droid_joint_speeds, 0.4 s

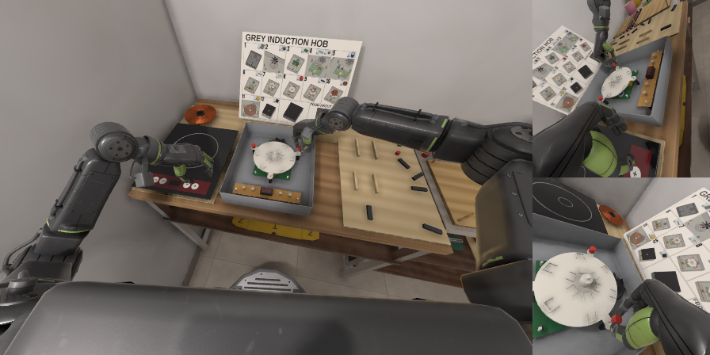R joints 86 36 -99 89 73 -44 22, 572 -98 76, 0 0 -100, 79 61 0, 3, tips 16 34 124, 16 60 125, 7 45 63, -10 43 56, -22 42 51. L joints 18 47 -7 125 71 -85 -16, 399 223 108, 3 -1 -100, -59 81 -3, 37, tips 15 -21 124, 23 -73 125, 7 -72 125, -10 -40 66, -22 -39 60. Torso joints 442. Base. Head 3 55. Camera 95 4 550, 57 3 -82, 5 -100 0

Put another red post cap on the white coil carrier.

[-0.03, 0.00, 0.01, -0.04, 0.07, 0.01, -0.07, 1.00, 0.000, 0.000, 0.000, 0.000, 0.000, 0.000, 0.000, 0.000, 0.000, 0.000, 0.000, 0.000, 0.000, 0.000, 0.000, 0.00, 0.00, 0.00, 0.00, 0.00, 0.00, 0.00, 0.62, 0.000, 0.000, 0.000, 0.000, 0.000, 0.000, 0.000, 0.000, 0.000, 0.000, 0.000, 0.000, 0.000, 0.000, 0.000, 0.000, 0.000, 0.000, 0.000, 0.00, 0.00]
